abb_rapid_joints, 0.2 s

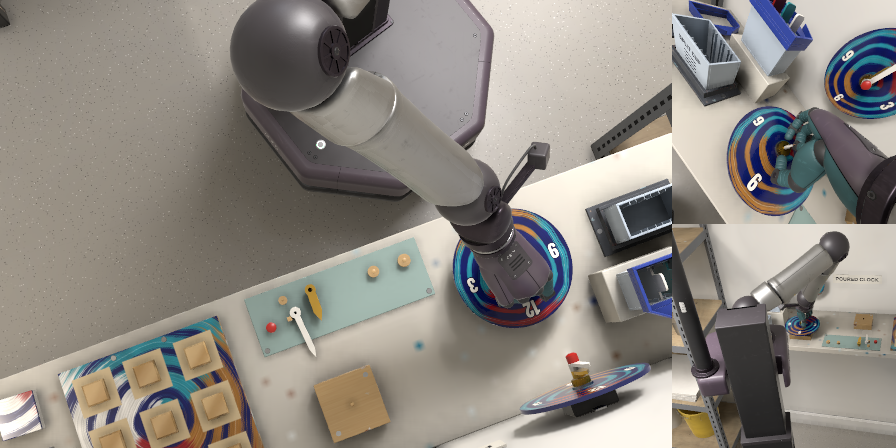R joints 65 69 38 111 10 -15 -72, 481 -167 49, 0 0 -100, 99 10 0, 15, tips 17 26 106, 17 68 108, 6 44 74, -10 40 66, -21 39 59. Torso joints 859. Base. Camera 411 -420 1320, -10 8 -99, 61 79 1
MoveAbsJ [65.3,68.6,37.7,110.9,10.0,-14.7,-71.7], vmax, fine, tool0;
g_MoveTo 14.9;
Set_thumb [16.9,26.0,106.1];
Set_index [17.3,68.3,107.7];
Set_middle [5.8,43.6,74.3];
Set_ring [-9.6,40.0,65.9];
Set_little [-21.4,39.1,59.2];
Set_torso [859.5];
Set_base [0.0,0.0,0.0];

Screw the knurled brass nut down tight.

MoveAbsJ [65.2,68.6,37.6,110.9,10.1,-14.7,-71.7], vmax, fine, tool0;
g_MoveTo 13.0;
Set_thumb [16.9,28.5,106.2];
Set_index [17.3,65.7,107.7];
Set_middle [5.8,43.7,74.5];
Set_ring [-9.7,39.9,66.0];
Set_little [-21.3,39.2,59.3];
